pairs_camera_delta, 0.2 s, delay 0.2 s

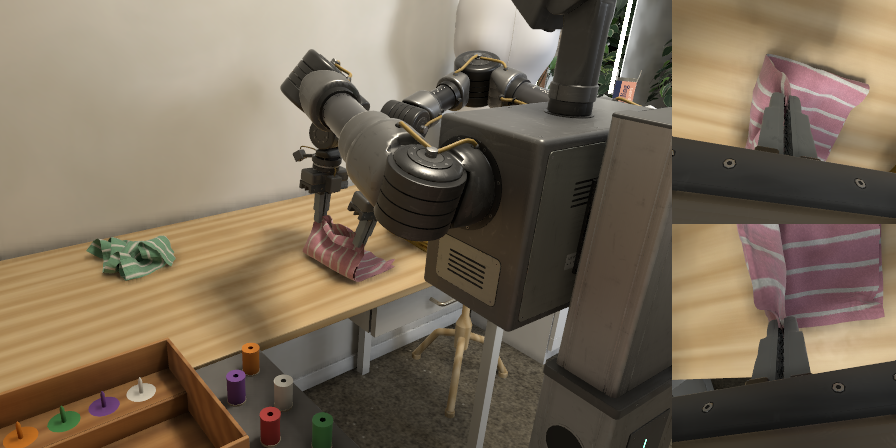R 54 37 1261, -32 82 47, 75 -8 66, 3. L -38 -18 1364, -11 92 37, 78 -15 61, 4. Base. Camera 1392, 4 -92 -39

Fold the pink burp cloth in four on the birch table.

R: position x=-26 y=+8 z=-21 rotation rx=-0.3 ry=-3.9 rz=-1.4 grip=-3 | L: position x=-35 y=+10 z=-27 rotation rx=+0.2 ry=-4.0 rz=-1.7 grip=+2 | base forward=+1 left=+0 turn_left=-4.1
